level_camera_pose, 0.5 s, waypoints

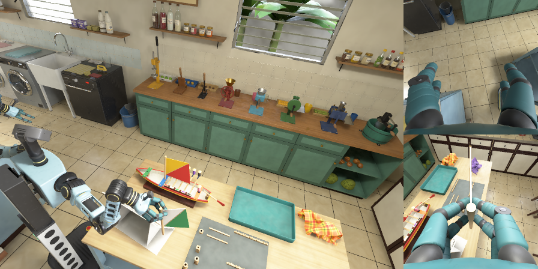R -99 839 487, 80 59 -5, -6 -1 -100, 0, tips 19 -6 130, 19 7 130, -19 11 131, -19 -11 131. L -1225 962 1287, 25 78 58, 87 8 -48, 112, tips 19 66 131, 19 -66 131, -19 -66 131, -19 66 131. Base. Camera 1358, 5 62 78, 100 -8 0
R475710372580559495494499400000t500500500i500500500m500500500r500500500 L194740572525578558587508452112t500500500i500500500m500500500r500500500 B500500500

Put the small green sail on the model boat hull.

Rt500513493i500480489m500478489r500523488 L194741572525578558587507452112 B531530483
